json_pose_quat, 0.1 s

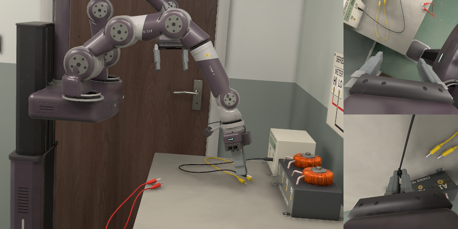R 570 -250 75, 27 -10 -96, 29 96 -2, 11. L 317 148 330, 14 -32 -93, -96 -29 -5, 94. Base. Camera 423 -1832 560, -5 98 -20, 100 6 6
{"right": {"position": [0.570, -0.250, 0.075], "rotation": [0.142, 0.143, 0.979, -0.032], "gripper": 0.011}, "left": {"position": [0.317, 0.148, 0.330], "rotation": [0.088, 0.788, -0.588, 0.157], "gripper": 0.094}, "base": [0.000, 0.000, 0.000]}

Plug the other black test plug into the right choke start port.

{"right": {"position": [0.581, -0.280, 0.077], "rotation": [0.139, 0.082, 0.987, -0.015], "gripper": 0.000}, "left": {"position": [0.316, 0.147, 0.330], "rotation": [0.089, 0.788, -0.588, 0.157]}}
